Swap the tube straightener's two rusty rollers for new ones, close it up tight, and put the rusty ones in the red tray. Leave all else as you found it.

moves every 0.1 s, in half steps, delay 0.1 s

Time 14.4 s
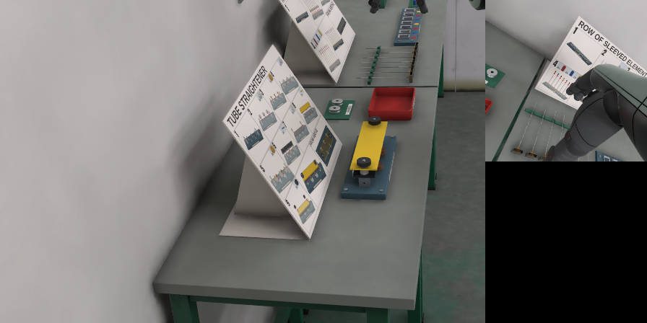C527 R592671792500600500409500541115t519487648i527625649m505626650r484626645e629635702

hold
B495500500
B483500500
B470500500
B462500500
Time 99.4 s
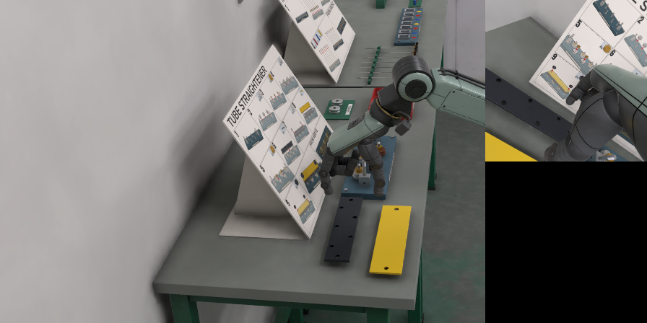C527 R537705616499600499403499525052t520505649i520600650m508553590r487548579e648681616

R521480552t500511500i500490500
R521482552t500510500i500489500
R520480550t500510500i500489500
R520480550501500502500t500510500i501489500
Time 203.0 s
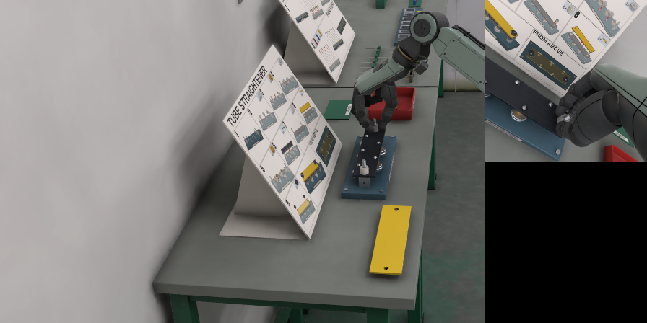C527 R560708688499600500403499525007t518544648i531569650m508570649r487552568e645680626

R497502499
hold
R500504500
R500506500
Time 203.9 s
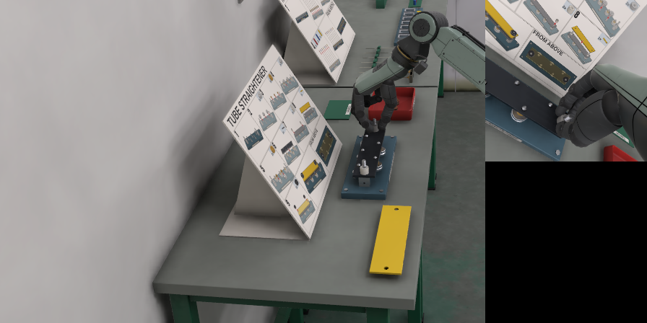C527 R559708689500600500403500525007t518543648i531568650m508570649r487552568e645680627

hold
hold
hold
R496502502
R495500503
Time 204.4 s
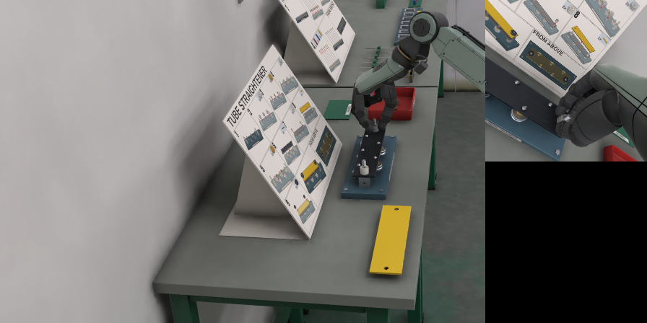C527 R559708689500600500403500525007t519543648i531569650m508569649r487552568e645680627

R496500500
R496498502
R497498504
R499500503
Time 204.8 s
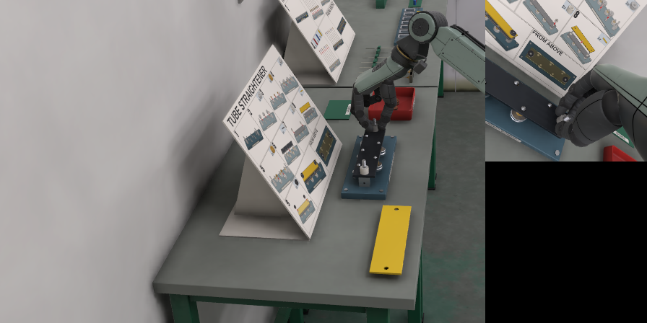C527 R559708689500600500403500525007t519542648i531568650m508569649r487552568e644680627

Rm500499500
R499502503
R499504503
hold
hold
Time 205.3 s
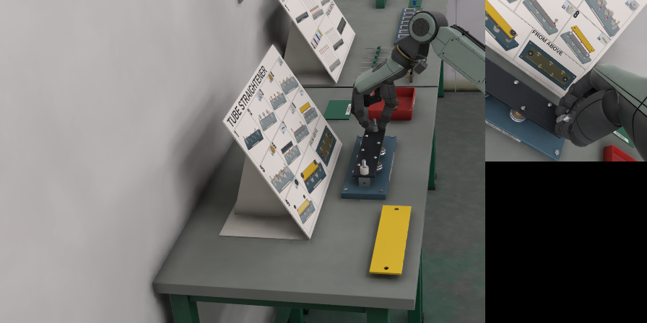C527 R559708689500600500403500525007t519543648i531569650m508569649r487552568e644680627

R498500505
R499500503
hold
R500502500
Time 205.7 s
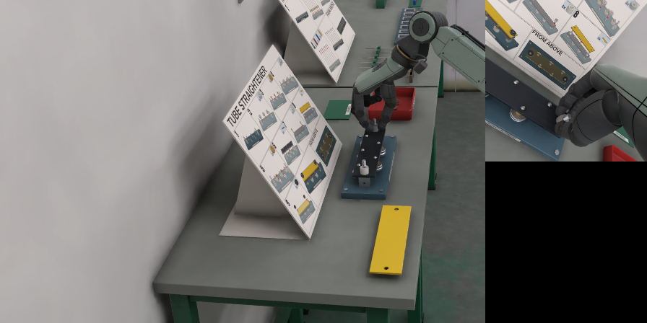C527 R559708689500600500403500525007t520543648i531569650m508569649r487552568e644680627

hold
R498504501
R499504503
R501502506
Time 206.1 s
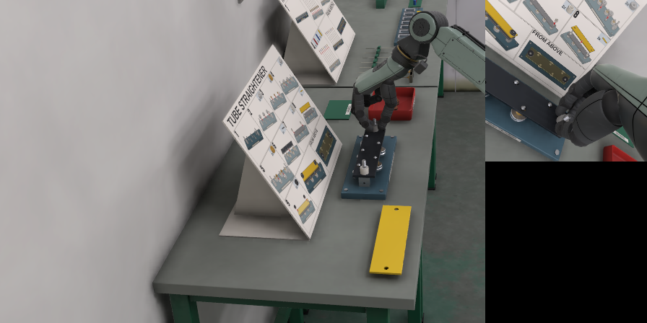C527 R559708689500600500403500525007t519543648i531569650m508569649r487552568e644680627

R501500502
hold
R501502502t500507498
R501504502m500498499
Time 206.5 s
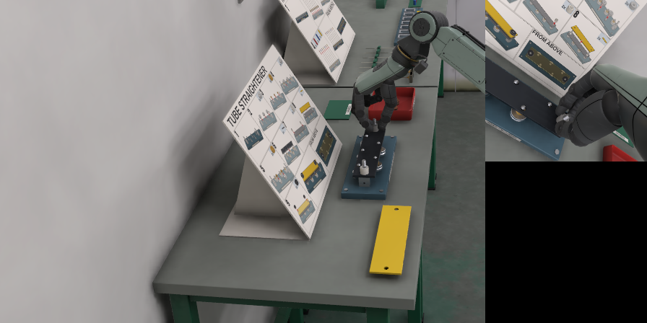C527 R560708689500600500403500525007t520543648i531569650m508570650r487552568e645680627

R500504500t500508498i499495498
R499504503
R502502504m500497499
hold
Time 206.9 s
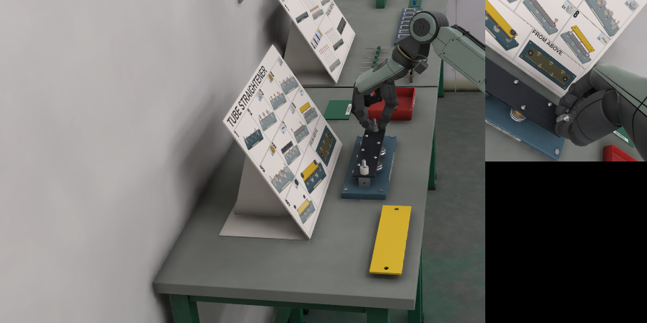C527 R560708689500600500403500525007t520544648i531570650m508570649r487552568e645680627

R501502502
R500502500
hold
R500504500
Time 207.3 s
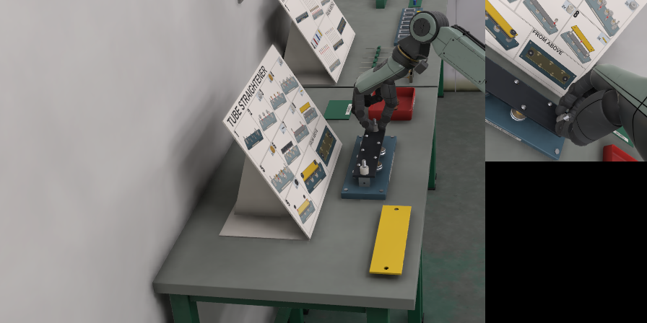C527 R560708689500600500403500525007t519544648i531569650m508570650r487552568e645680627

R501506502
R504504503
R504502503
R500502500
hold
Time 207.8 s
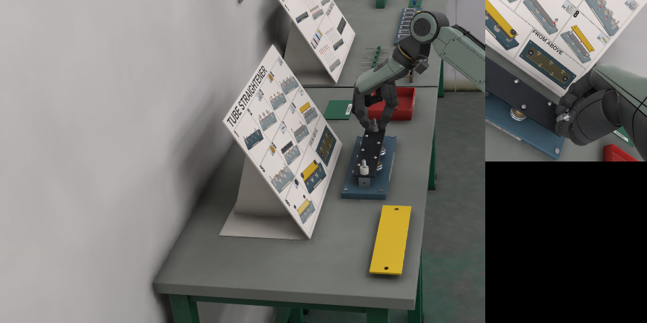C527 R560708689500600500403500525007t520544648i531570650m508570650r487552568e645680627

hold
R500504500
R500506500
R503504501
R504502500
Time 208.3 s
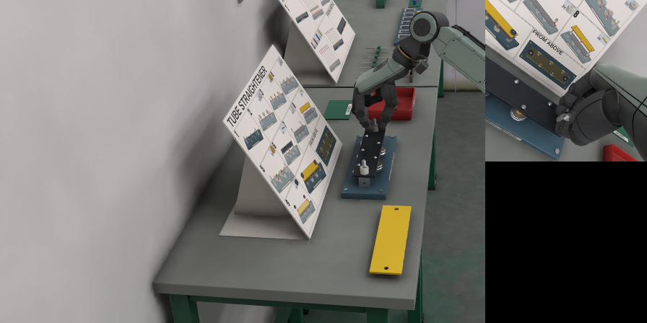C527 R560708689500600500403500525007t519544648i531570650m508570650r487552568e645680627

R504502500
R506500499
R504498498
R499500498t499505498m500495498
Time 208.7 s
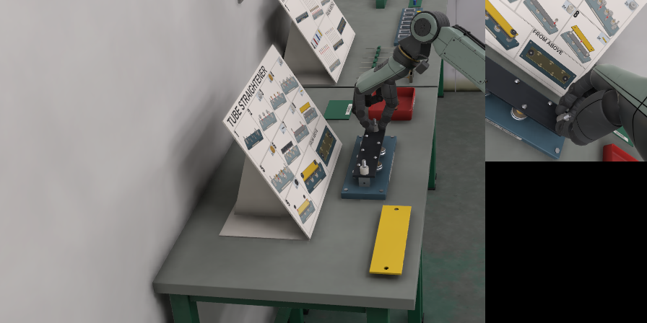C527 R560708689500600500403500525007t519545648i532571650m508571650r487552568e645680626

R499502498
R502502499
R502504499t500506498m500496498
R502506499
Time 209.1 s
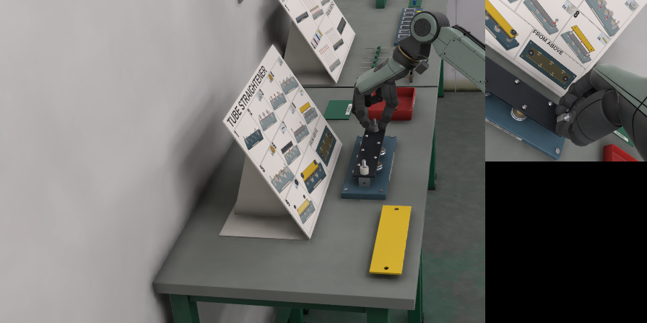C527 R560708689500600500403500525007t519544648i531570650m508570650r487552568e645680626

R504504498
R505504497
R504500496
R501502497
Rm500495498
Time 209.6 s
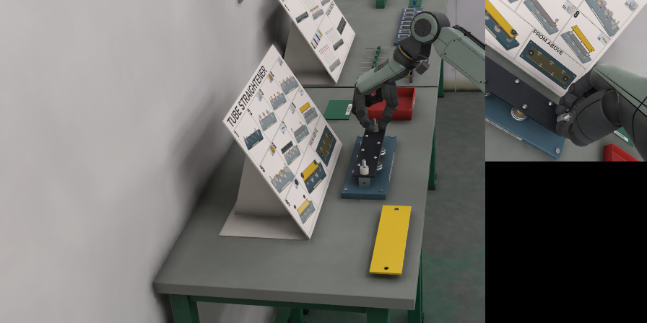C527 R560708689500600500403500525007t519544648i531570650m508571650r487552568e645680626

R502504499t501506498
hold
R500506500
R501504497
R504502494
R503502496
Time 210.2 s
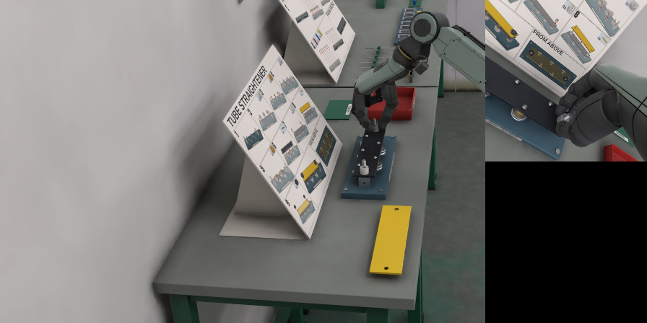C527 R560708689500600500403500525007t518544648i531569649m508570649r487552568e645680626

R500502500
R500504500
hold
R500506500
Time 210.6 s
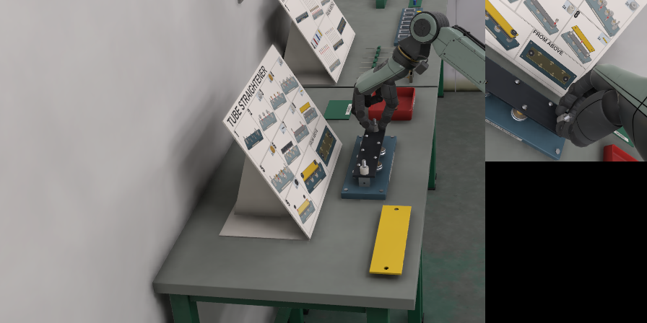C527 R560708689500600500403500525007t518544648i531569649m508570649r487552568e645680626

hold
R500504496
R499502494
R501500493
R501498493
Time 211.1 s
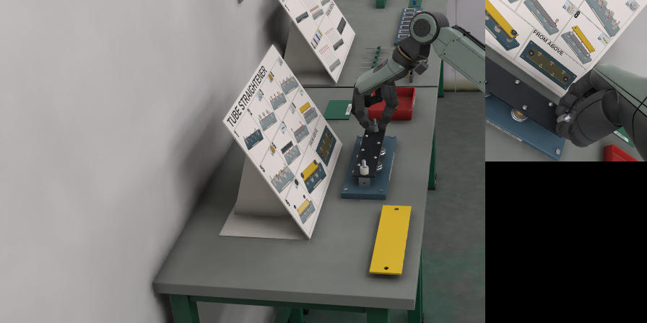C527 R560708688500600500403500525007t518543648i531569649m508570649r487552568e645680626

R498498496t503507498i499496499
R497500499
R499502498
R499504498
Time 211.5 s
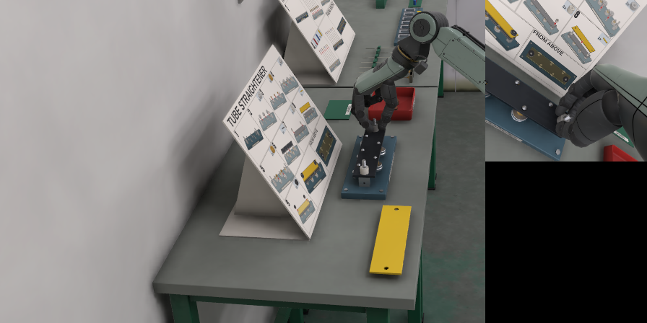C527 R559708688500600500403500525007t519543648i531569650m508570649r487552568e645680626

hold
R499506498
R497504495
R498502496
R499502498
R500502500
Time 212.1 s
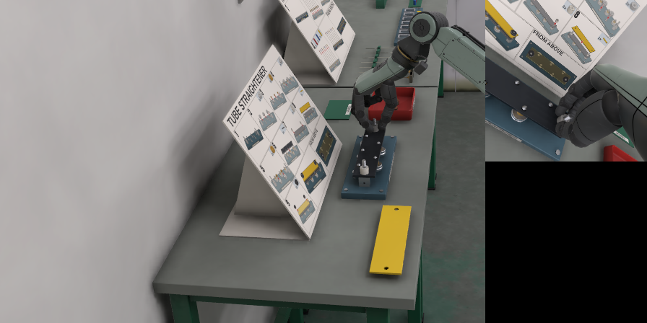C527 R559708689500600500403500525007t519543648i531568649m508570649r487552568e645680626

hold
hold
R500500500t501505499i499498499m500498499
Rt500501500i500499500m500499500
Rt500499500i500501500m500501500
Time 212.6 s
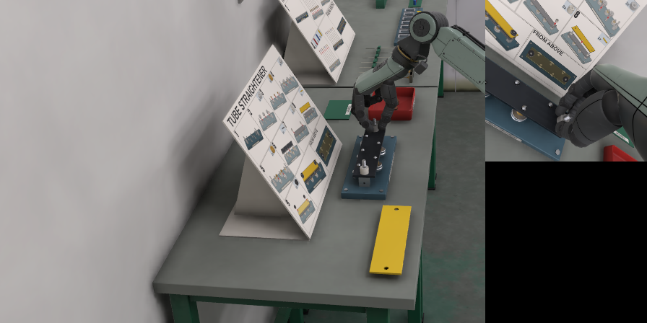C527 R559708689500600500403500525007t519543648i531569650m508570649r487552568e645680627

hold
Rt500499500i500501500m500501500
Rt500499500i500501500m500501500
Rt500496500i500504500m500504500
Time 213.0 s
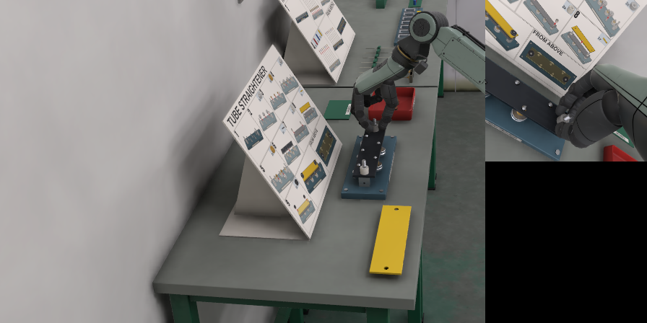C527 R559708689500600500403500525010t519541648i531570650m508571649r487552568e645680627

Rt500490500i500511500m500509500r500498504
Rt501488500i499511500m500509500r500499506
Ri500507500m500505500r500499506
Rt501498500i500503500r500499506
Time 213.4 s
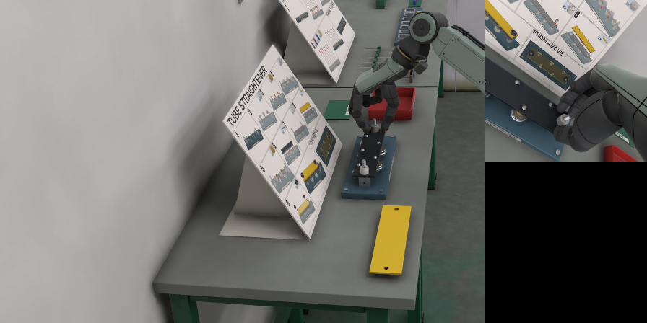C527 R559708689500600500403500525030t519531648i531580650m508580649r487550572e645680627

Rr500498505
R500494500t500503500r500498505
R500478500i500499500
R499462498
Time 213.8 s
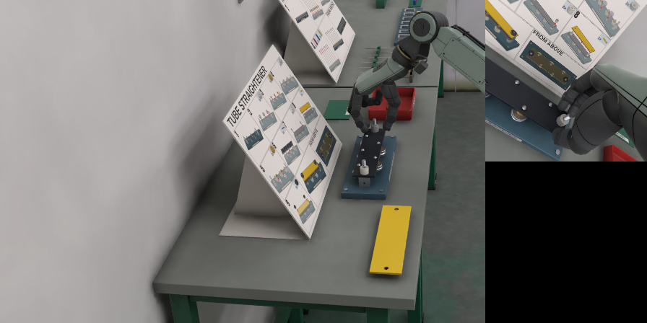C527 R560707689500600500403500525030t520532648i531581650m508580649r487548579e644680627

R499454498
R500454496t500496500i500504500m500504500
R497464481t500492500i500508500m500508500
R496478464t500489500i500510500m500511500
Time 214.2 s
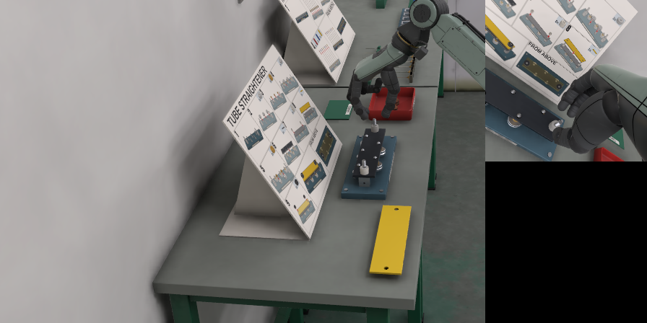C527 R559697688500600500403499525033t520530648i531582650m508582649r487548580e642680629

R494492447t500488500i500511500m500511500
R493500432t500488500i500511500m500511500
R492506417t500490500i500509500m500509500
R490506407
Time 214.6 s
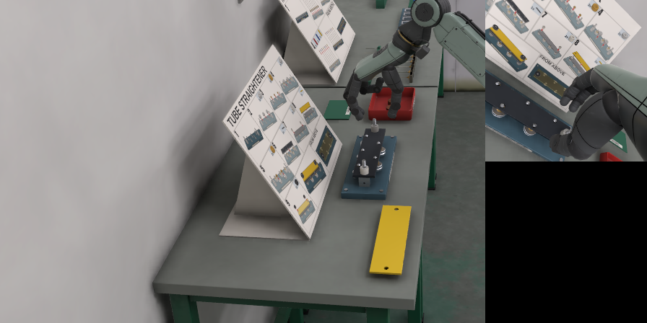C527 R558695674500600500403500525061t519516648i531596650m508596650r487548580e647681622

R489506401
R490506400
R490506400
R490506400
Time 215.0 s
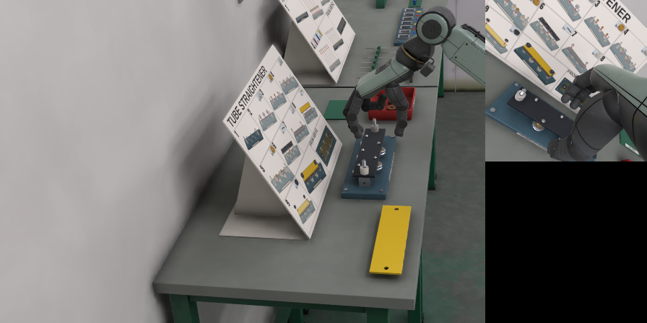C527 R557697652500600501403500525069t519512648i531600650m508600649r487548580e655681616

R491508402
R490510402
R490514402
R490518402
